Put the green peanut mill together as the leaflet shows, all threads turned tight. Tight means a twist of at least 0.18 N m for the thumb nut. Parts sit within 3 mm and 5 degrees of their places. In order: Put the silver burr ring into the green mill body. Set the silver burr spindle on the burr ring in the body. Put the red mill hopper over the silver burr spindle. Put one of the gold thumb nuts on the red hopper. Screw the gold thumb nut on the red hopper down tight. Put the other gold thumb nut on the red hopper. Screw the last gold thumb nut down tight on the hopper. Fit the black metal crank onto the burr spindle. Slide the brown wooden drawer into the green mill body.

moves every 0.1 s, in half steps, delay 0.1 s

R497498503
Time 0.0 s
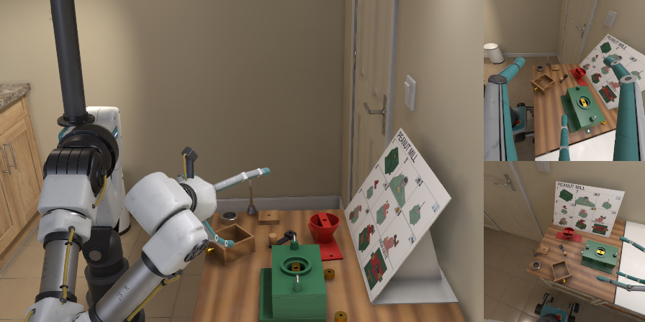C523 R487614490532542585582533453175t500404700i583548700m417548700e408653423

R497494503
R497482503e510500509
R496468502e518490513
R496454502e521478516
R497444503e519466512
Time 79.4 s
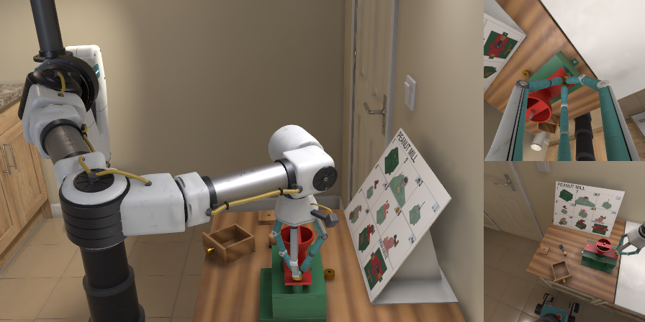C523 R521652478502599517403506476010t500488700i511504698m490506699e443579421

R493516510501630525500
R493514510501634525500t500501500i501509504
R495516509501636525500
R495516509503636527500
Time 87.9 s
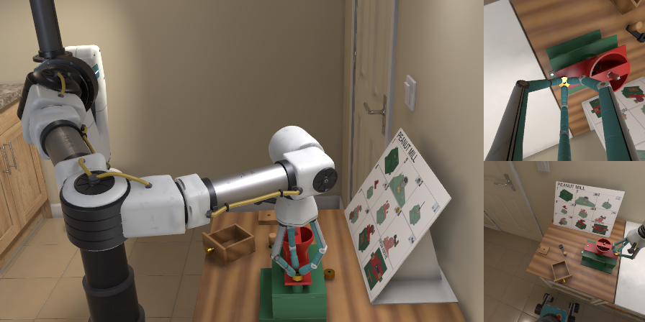C523 R521652479501598518578488562010t500488700i510506699m491505699e443580422

Rm498500502
R496504504
R496494504500492500500
R496492504501456493500
R496492504501412484500m498501502
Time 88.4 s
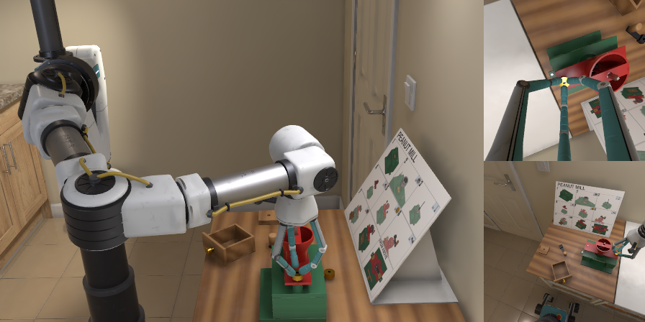C523 R521652479500598517576488564010t500488700i510506699m490505700e443580422

R496494504500382479500t500501499m499501501
R497496503500370476500m501500499
R497498503500368476500
R497498503499368475500
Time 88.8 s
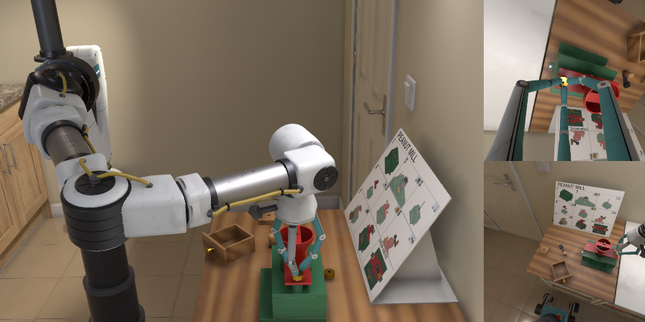C523 R520651479500598518515482597011t500489700i510506699m489505700e443580422

R497498503499368475500
R497498503499368475500
R499498501499368477500
R499498501499366477500e497496497
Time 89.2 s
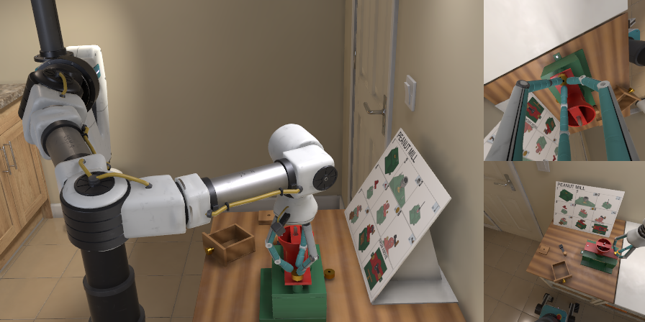C523 R520651479501598518437486577010t500489700i510506699m490505700e443580421

R499496501500366476500
R497496503500366476500
R496496502499368475500
R497498503499368475500
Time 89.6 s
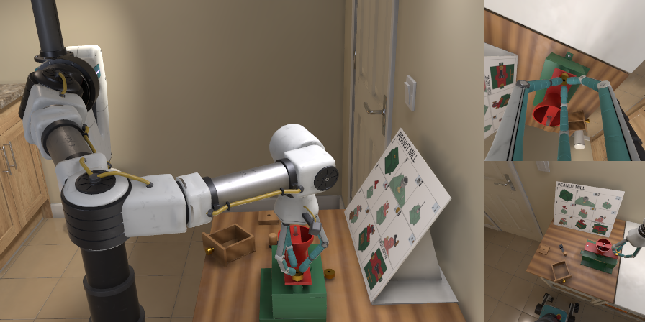C523 R520651479500598518400499506010t500489700i510506699m490505700e443580422

R497498503500368476500
R499498501500368476500
R499498501500368476500
R499498501500368476500e497494497
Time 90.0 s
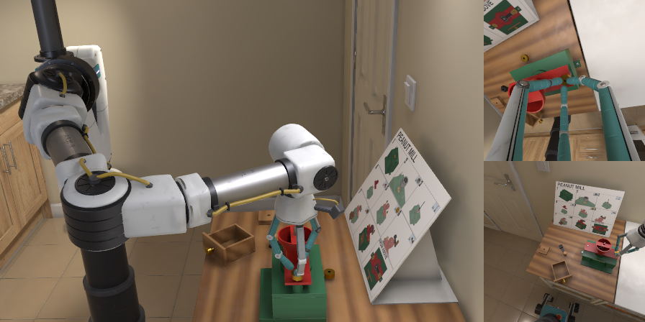C523 R520651479500598518428512432010t500489700i510506699m490505700e443580421

R497496503500366476500
R497496503499366475500
R497498503499366475500
R496498502499368475500
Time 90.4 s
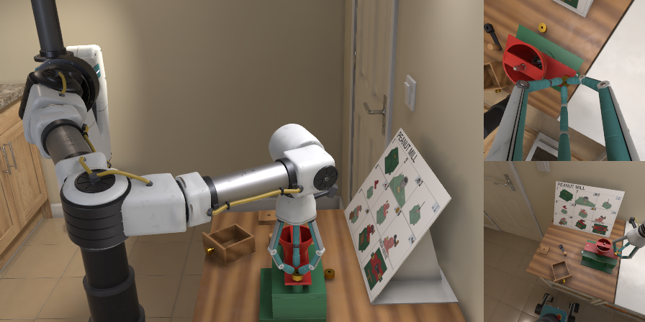C523 R520651479500598518502518402010t500489700i510506699m490505700e443579421

R499498501499368477500
R499496501499368477500
R497498503499368477500
R497498503500366476500
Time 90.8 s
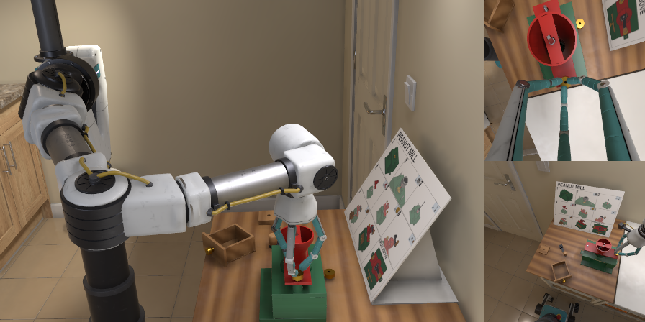C523 R520651479500598517575511435010t500489700i510506699m490505700e443580421

R497498503500366476500
R499498501499374477500
R499510501501412484500
R497520503500456492500
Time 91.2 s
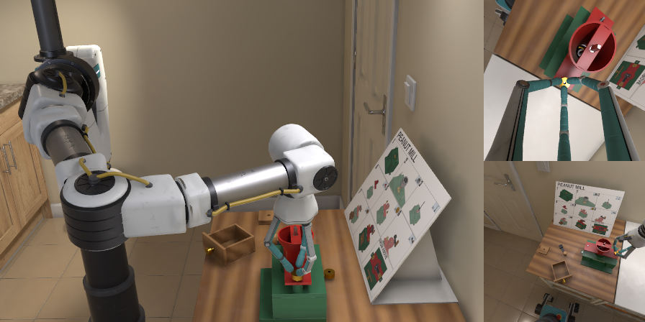C523 R520652479500598518600498508010t500489700i510506699m490505700e443580421

R497520503m500501500
R496516504499504501500e499498499
R496516504499546510500m498503502
R496514504501588517500m498503503
